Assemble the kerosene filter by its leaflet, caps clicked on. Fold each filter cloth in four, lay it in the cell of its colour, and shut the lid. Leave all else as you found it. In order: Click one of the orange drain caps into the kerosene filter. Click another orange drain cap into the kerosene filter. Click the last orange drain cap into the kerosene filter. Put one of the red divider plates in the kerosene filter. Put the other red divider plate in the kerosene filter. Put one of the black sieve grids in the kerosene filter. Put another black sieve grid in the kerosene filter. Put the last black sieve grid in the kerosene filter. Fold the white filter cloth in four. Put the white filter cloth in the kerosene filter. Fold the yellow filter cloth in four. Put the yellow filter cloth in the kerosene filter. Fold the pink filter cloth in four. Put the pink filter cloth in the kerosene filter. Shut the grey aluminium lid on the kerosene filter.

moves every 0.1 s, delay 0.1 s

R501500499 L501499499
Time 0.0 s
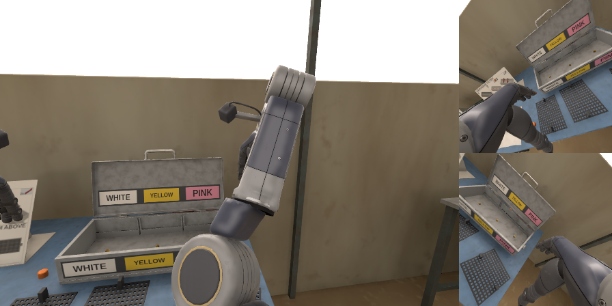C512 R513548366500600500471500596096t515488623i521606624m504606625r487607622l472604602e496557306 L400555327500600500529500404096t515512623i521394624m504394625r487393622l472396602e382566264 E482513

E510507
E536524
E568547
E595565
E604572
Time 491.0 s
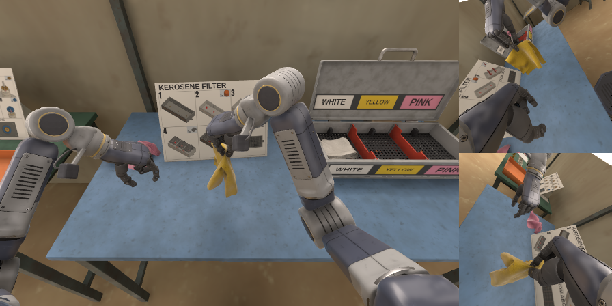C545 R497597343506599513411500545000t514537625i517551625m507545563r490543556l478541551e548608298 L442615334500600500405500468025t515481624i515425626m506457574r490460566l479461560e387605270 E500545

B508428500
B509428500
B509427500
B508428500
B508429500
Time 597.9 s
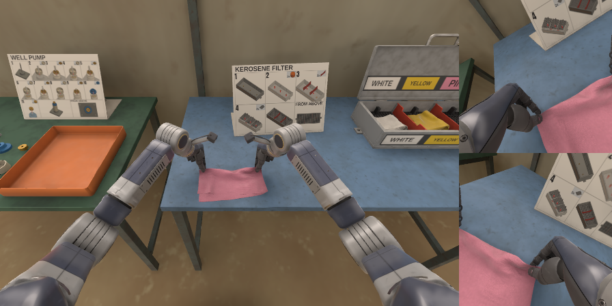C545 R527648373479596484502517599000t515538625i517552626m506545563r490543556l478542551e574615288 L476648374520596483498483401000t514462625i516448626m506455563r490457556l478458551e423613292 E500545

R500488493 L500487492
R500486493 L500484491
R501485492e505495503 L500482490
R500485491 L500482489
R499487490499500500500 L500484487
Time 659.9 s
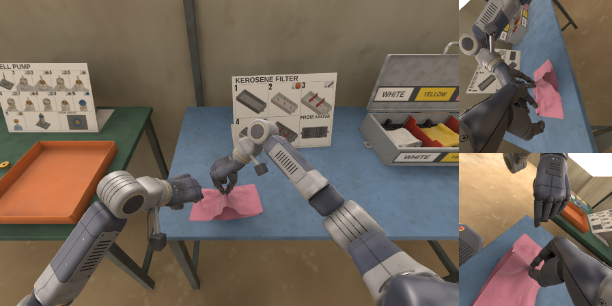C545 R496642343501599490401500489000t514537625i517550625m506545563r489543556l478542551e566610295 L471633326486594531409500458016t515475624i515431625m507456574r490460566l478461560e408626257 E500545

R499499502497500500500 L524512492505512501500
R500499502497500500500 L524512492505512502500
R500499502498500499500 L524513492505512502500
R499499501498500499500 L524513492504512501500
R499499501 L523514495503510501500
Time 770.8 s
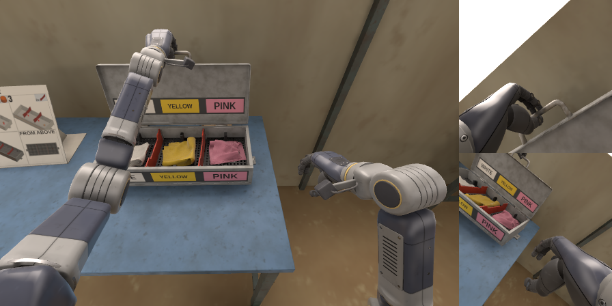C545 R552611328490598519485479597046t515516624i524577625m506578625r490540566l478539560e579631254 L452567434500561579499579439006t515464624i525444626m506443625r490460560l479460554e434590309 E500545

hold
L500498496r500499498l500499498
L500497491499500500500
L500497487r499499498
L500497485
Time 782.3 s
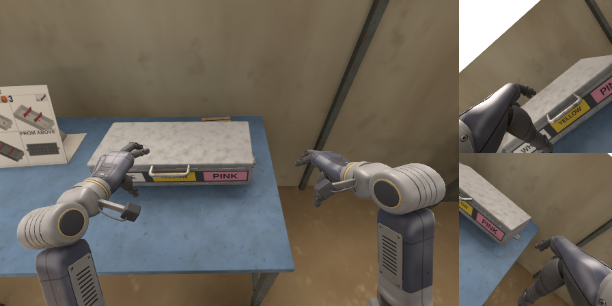C545 R552611329490598519485479597096t515488623i524604625m507606626r490540566l478539560e579631255 L438609337506584553489554416096t515512623i524395624m506394625r490460566l478461559e444639240 E500545

L490489494496503501500
L490488493497502501500
L490488493497502500500
L490489493496503500500
L491489494496503500500
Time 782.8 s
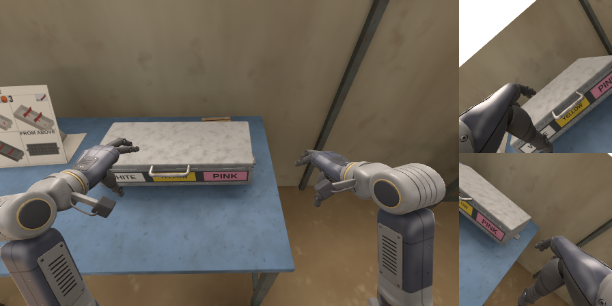C545 R552611329490598519485479597096t515488623i524604625m507606626r490540566l478539560e579631255 L433603334508588547484548414096t515512623i524395624m506394625r490460566l478461559e434637251 E500545

L492490495497502500500
L493492495
L496495496499501500500
L498496498
L499498499
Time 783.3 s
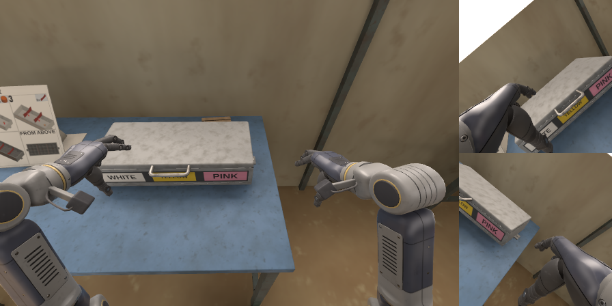C545 R552611329490598519485479597096t515488623i524604625m507606626r490540566l478539560e579631255 L430599332509590543481544412096t515512623i524395624m506394625r490460566l478461559e427634258 E500545

hold
hold
hold
hold
hold
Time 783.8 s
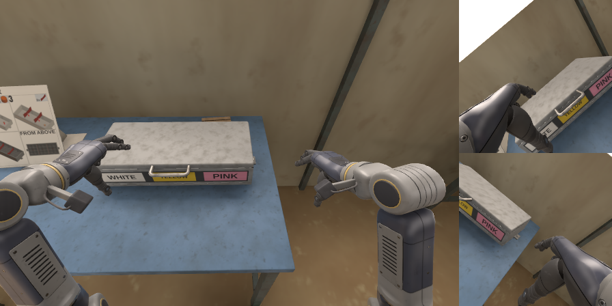C545 R552611329490598519485479597096t515488623i524604625m507606626r490540566l478539560e579631255 L429599332509590543481544412096t515512623i524395624m506394625r490460566l478461559e426634258 E500545

hold
hold
hold
hold
hold
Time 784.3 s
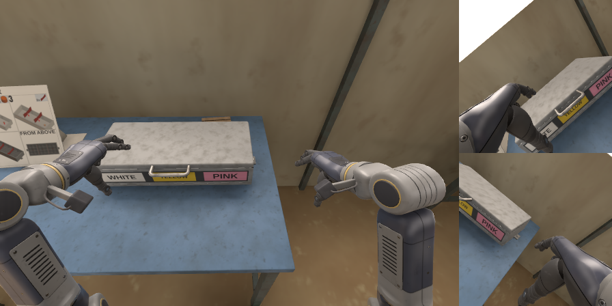C545 R552611329490598519485479597096t515488623i524604625m507606626r490540566l478539560e579631255 L429599332509590543481544412096t515512623i524395624m506394625r490460566l478461559e426634258 E500545

done
